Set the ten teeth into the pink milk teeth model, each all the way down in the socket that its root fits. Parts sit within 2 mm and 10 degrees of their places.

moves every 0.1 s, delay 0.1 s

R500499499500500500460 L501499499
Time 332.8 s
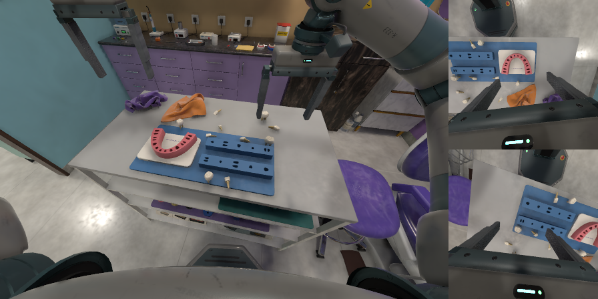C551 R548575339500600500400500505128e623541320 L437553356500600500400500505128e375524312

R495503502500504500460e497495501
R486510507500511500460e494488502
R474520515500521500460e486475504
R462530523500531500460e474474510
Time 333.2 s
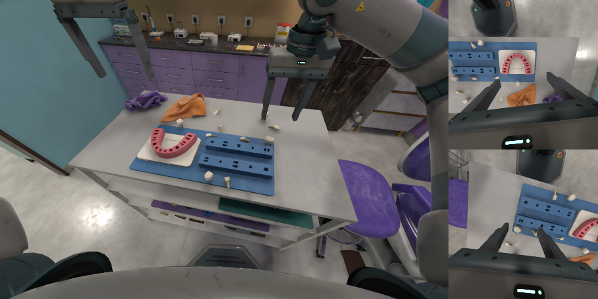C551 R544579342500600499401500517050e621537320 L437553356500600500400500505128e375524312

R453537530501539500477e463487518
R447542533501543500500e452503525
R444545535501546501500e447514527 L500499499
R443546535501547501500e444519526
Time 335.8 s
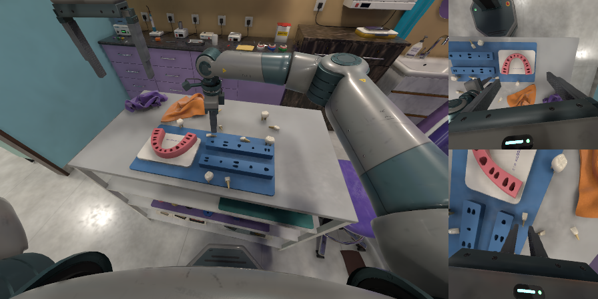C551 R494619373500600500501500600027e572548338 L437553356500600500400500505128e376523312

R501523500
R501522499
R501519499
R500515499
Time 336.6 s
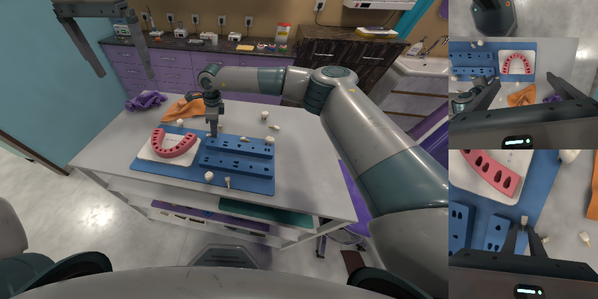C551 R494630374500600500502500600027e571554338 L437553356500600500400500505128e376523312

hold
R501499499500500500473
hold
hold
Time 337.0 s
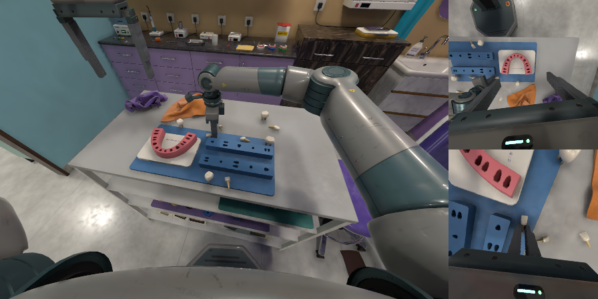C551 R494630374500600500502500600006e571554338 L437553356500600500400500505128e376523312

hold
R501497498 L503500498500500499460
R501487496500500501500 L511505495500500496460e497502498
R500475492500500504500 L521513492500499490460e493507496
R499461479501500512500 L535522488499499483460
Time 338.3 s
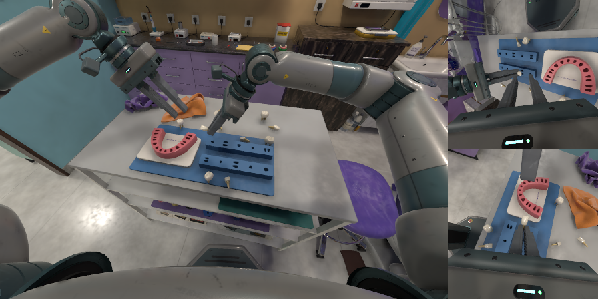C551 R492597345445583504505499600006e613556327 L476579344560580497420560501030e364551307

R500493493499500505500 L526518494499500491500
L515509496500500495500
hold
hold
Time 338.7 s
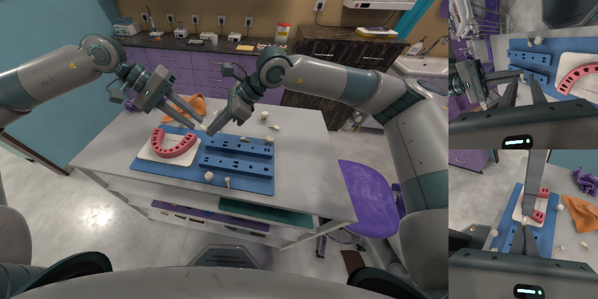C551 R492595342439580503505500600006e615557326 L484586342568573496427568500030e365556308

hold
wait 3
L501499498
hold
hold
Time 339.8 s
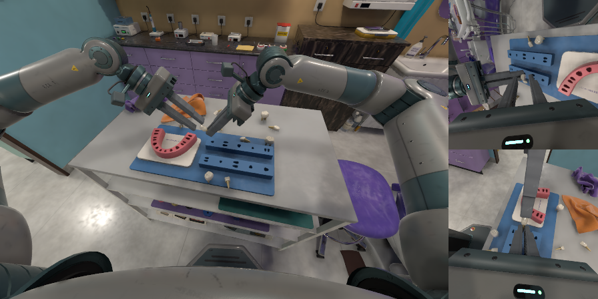C551 R492594342439580503505500600006e615557326 L486586342569572496428569506030e365556308

L512510499508510499500
L512511499
L510508498
L506505498
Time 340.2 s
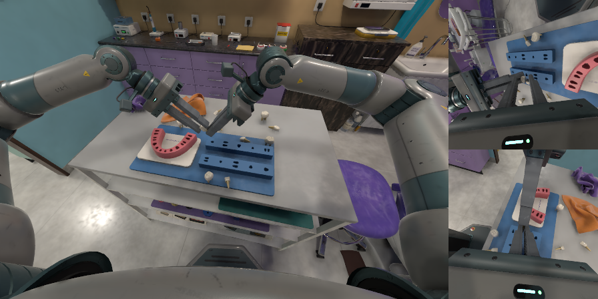C551 R492595342439580503505500600006e615557326 L489590342569572495430569517030e367559311

L503502498500500500470
L501500499
hold
hold
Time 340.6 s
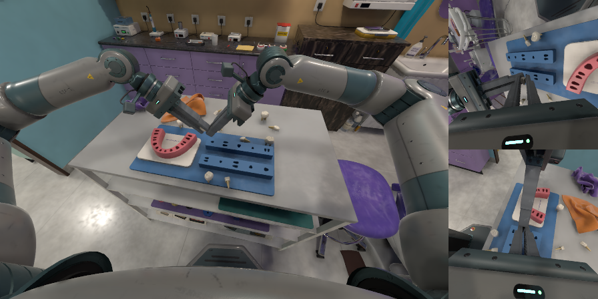C551 R492594342439580503505500600006e615557326 L490590342569572495430569517015e368559311

R500499498500500500516
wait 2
R501499499
R502498499 L499498499500500501500
R507493496502498498500 L491493499499498502500
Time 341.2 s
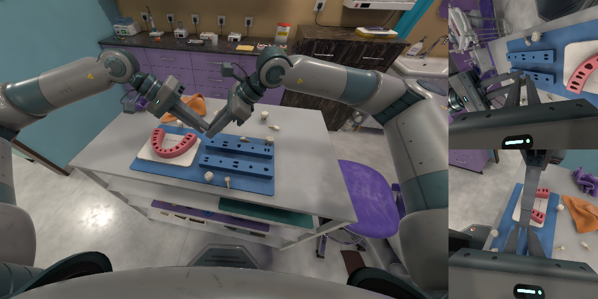C551 R492594342440580503505500600022e615557326 L490590342569572495430569517015e368559311

R511490491504494495521e502484499 L479488500496494505500e497496496
R510499479510484487500 L463494500488484512500
R505514466515474478500 L450504500480472521500
R498529456517464471500 L443515500476461527500e494466492
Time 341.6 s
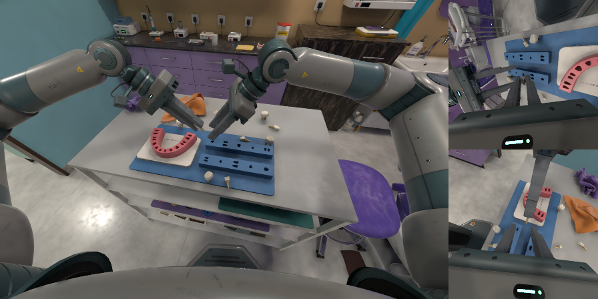C551 R495593338447585502493493600043e611549327 L481587343563578496422563503015e364555308

R494537453516459467500 L440521500476455530500e498463495
R493538455512459468500 L441525500479451531500
R494534460509463472500 L442526500484449532500
R496525469505471479500 L447524500489451530500
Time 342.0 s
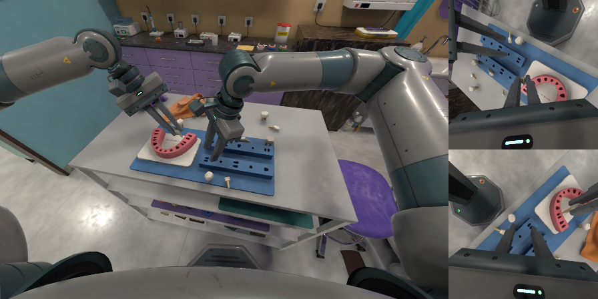C551 R493606322481598502445488582043e586541335 L461596343534594498421527445015e364545306

R498517478502480486500 L454520500493455527500
R500509488501489492500 L466515500497465520500
L477510500499476514500
R501500498500499499500 L487505499500487508500e504495503
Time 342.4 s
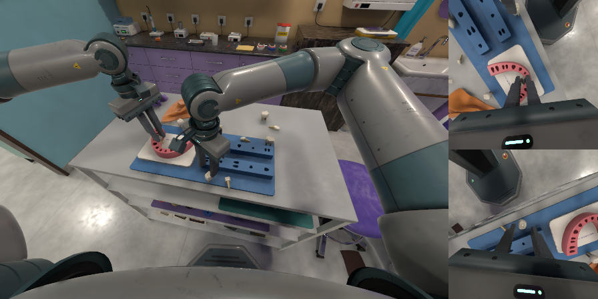C551 R492612316497600502426496567043e575540337 L445603344505600500455502411015e366542307

hold
hold
hold
hold
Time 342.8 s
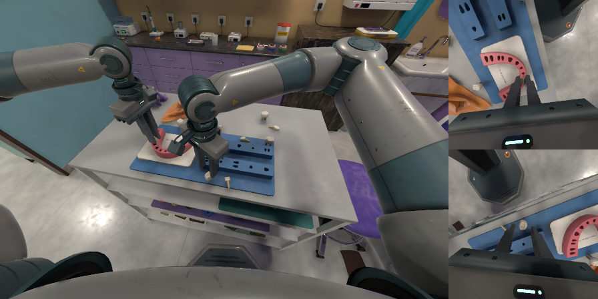C551 R492612315498600502425497566043e574540337 L443604343500600500462500408015e366541308

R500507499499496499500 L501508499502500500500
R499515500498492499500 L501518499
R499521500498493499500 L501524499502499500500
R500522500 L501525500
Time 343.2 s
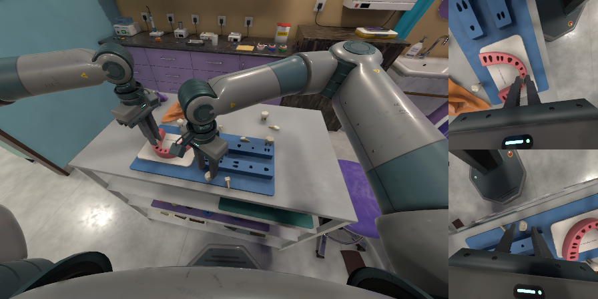C551 R491616316499600500421499562043e574543337 L443609344500600501462501408015e365544308

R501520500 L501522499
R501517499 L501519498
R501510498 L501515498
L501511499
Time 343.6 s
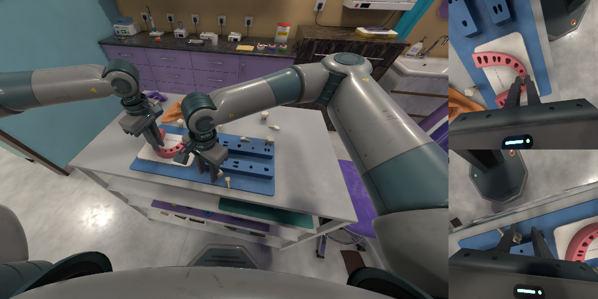C551 R491623316499600500421499561043e573548338 L443617343500600502462502407015e365547308

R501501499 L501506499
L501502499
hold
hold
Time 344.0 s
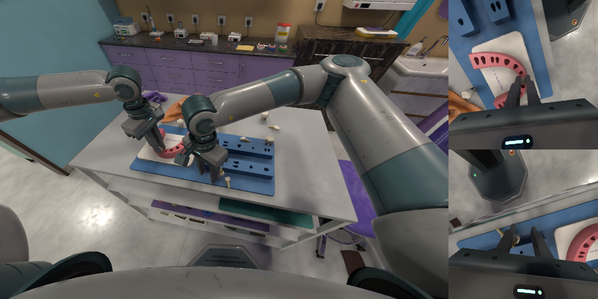C551 R491623316499600500421499561043e573548338 L443619344500600502462502407015e365548308

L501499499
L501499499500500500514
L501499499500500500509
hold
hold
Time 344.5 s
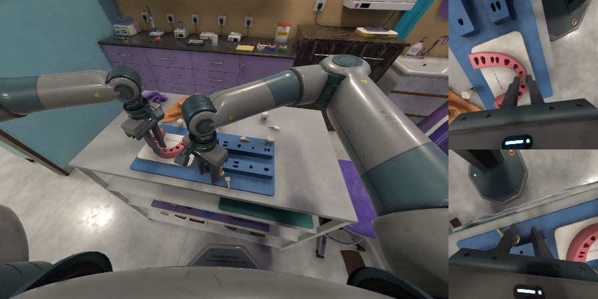C551 R491623316499600500421499561043e573548338 L443619344500600502462502407024e365549308

R501497499 L501497499
R501490499 L501491499
R502481498500498500500 L501483499
R509476496500490500500 L501474499
R517476494500480500488 L501470499e502485500
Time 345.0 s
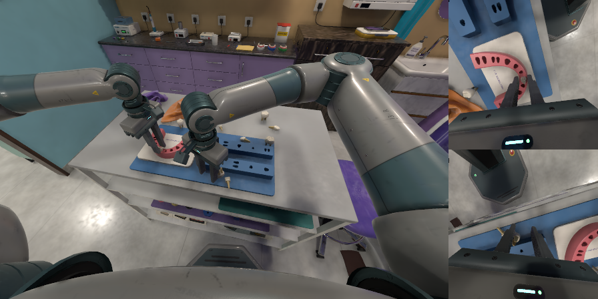C551 R492619316499600500420499560043e574545337 L443615343500600502462502407024e365547307

R528487490500468500500 L501473499e502486500
R534499488500459499500 L501479499e502488500
R536507487500458499500 L501488499
R531510489500462499500e525508496
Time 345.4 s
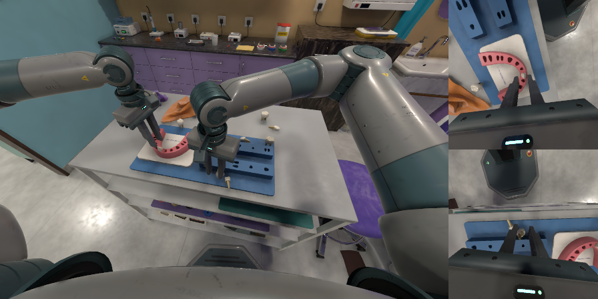C551 R501616313499600500403499524031e584545336 L443607344500600502462502407024e365542307

R523508491500472500500
R516506493500481500500
R510503495500489499500
hold
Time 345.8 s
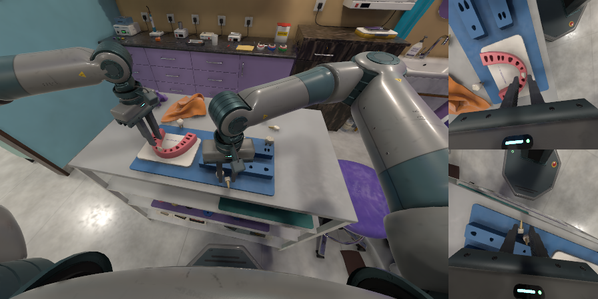C551 R508619310499600500400499491031e589546335 L442606344500600502462502407024e365542307

hold
hold
R500509500
R500518500
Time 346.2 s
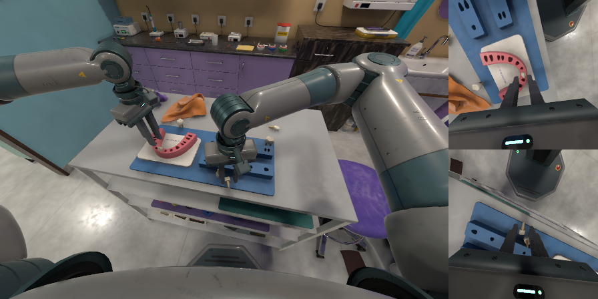C551 R509619310500600500401500489031e589546335 L443606344500600502463502407024e365542307

R500523500
R501522499
R501519499501500501500
R501516499
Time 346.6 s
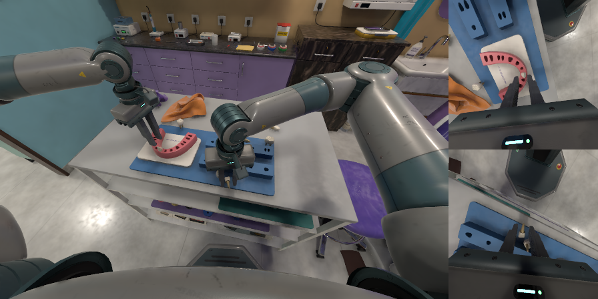C551 R509627310501600500401501489031e589553336 L443606344500600502462502407024e365542307

hold
R500504499
hold
hold
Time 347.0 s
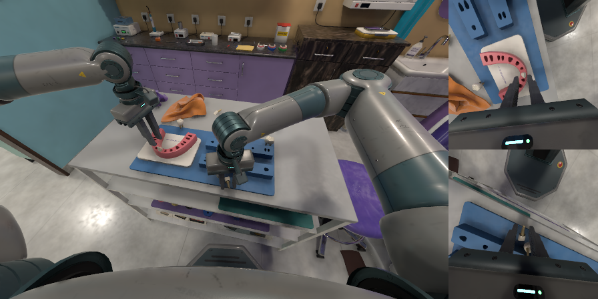C551 R509630310500600500401500489031e589555336 L443606344500600502462502407024e365542307

R501499499
R501499499500500500469
hold
hold
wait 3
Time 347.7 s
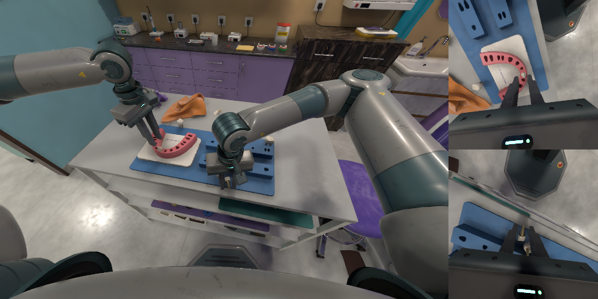C551 R509630310500600500401500489031e589555336 L443606344500600502463502407024e365542307

hold
hold
R501498499 L503498500500499500509
R501489499 L512495504497493496500
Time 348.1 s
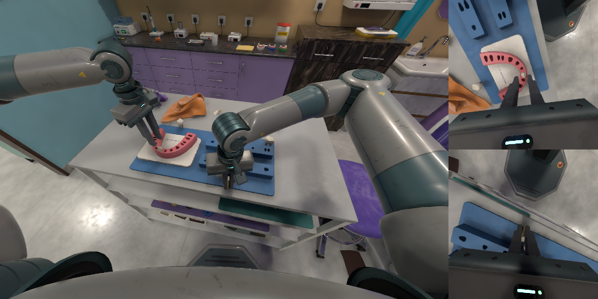C551 R509630310500600500401500489009e589555336 L443606344500600502463502407033e365542307

R501478500500499500500 L524490509493485491500
R501463507502496503500 L541484516486474485500
R500453516504492506500 L555478522480465481500
R500450532510484512500e538475488 L566474527473459479500
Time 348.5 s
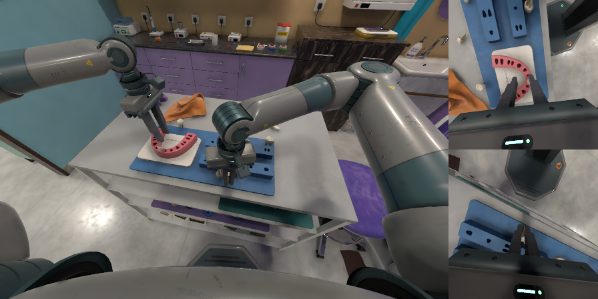C551 R509619312497600502401497484009e592548335 L455602349517598489488491401033e371542313

R499452547515477517500e552484482 L572470530468456479500
R498457560521471521500e561499477 L575469531462456481500
R498461566525468522500e564513473 L576469530459459483500
R498464570530468521500e562520471 L572473526459465486500
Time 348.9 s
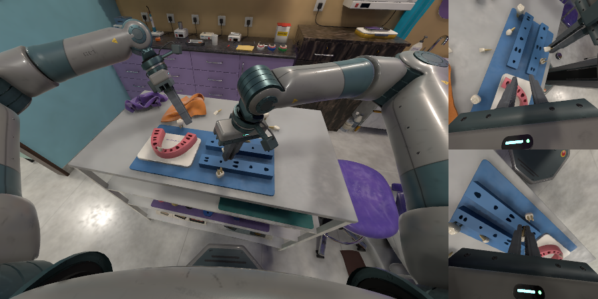C551 R507604331471594518414483452009e611545327 L480592359549580467531448420033e384546325

R498468570533470520500 L564479521463471489500
R498473565533474517500 L550488512473480493500
R499481555531478514500 L535495504483488496500
R499492540524485510500 L519499499492495498500
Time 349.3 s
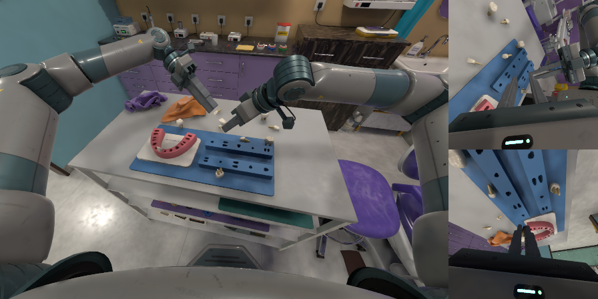C551 R506594354444575535439492422009e627554318 L498586365567560456542421455033e395551332

R500502524516491506500
R499505511508496503500 L501500498499499499500
hold
R499501500
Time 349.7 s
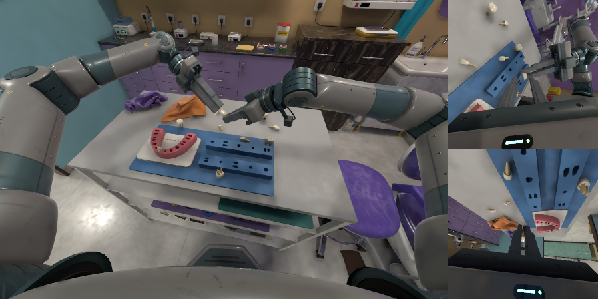C551 R507595361437566541446500416009e631560315 L500587365568558456542419459033e396552332

L500499499
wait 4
R499499498 L499499498
hold
hold
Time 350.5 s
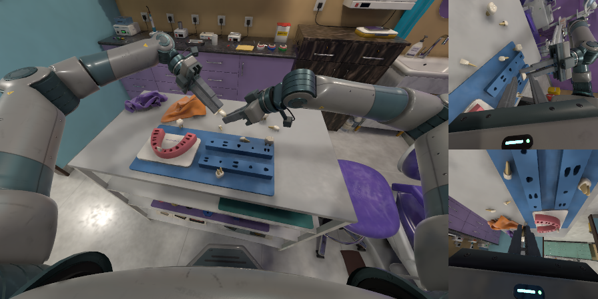C551 R506595361437566541445500416009e631560315 L500587365568558456542419459033e396552332

hold
L503500498496496504500
L507502497493492508500
L512506494492491508500e508491504
L514510492494493506500
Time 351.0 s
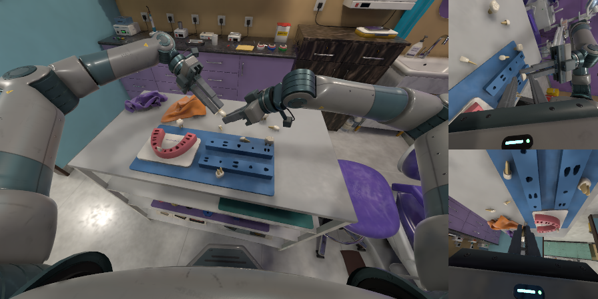C551 R506595361437566541445500416009e631560315 L502587364567560457549420466033e397550332

L512509491
L509507493
R499500499 L505504495
L502502497500500501468
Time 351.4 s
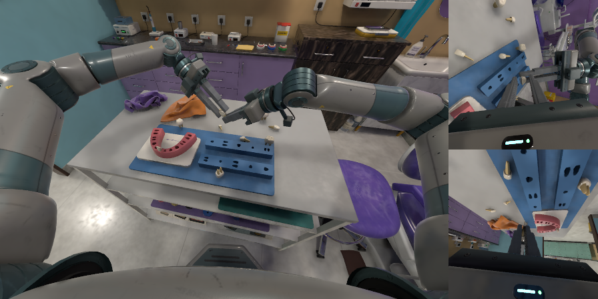C551 R506595361437566541445500416009e631560315 L506590362567560457553420471033e397549333

hold
R500499499
hold
R500499499500500500516
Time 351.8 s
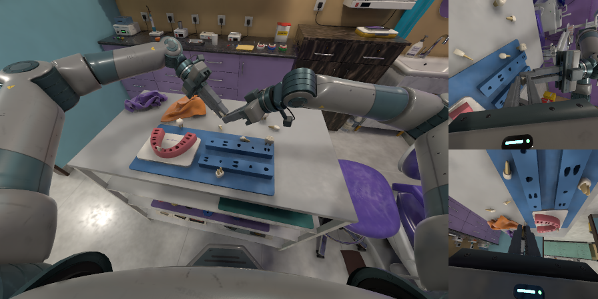C551 R506595361437566541445500416009e631560315 L506591362567561457554421471016e398549333

hold
hold
hold
R501498498 L498498500
R508493494498502501500 L491494502500499501500
